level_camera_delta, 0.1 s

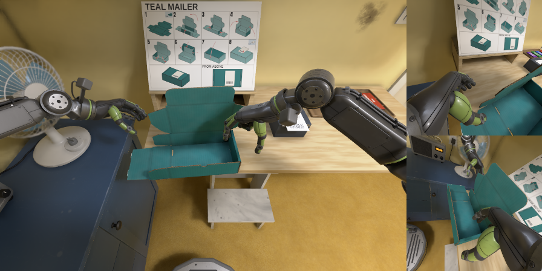R 111 406 331, -10 98 -15, -83 1 55, 80, tips 15 -1 124, 24 94 125, 6 94 126, -10 41 66, -22 39 60. L -217 433 435, 69 71 -14, -9 -11 -99, 73, tips 15 -3 124, 21 -91 126, 4 -91 125, -12 -92 121, -28 -93 108. Base. Head 0 49. Camera 1408, 0 75 66, 100 0 0

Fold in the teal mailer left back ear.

R485506503508486498499t500500500i500500500m500500500r500500500l500500500 L500501500500500500499t500500500i500500500m500500500r500500500l500500500 B500500500
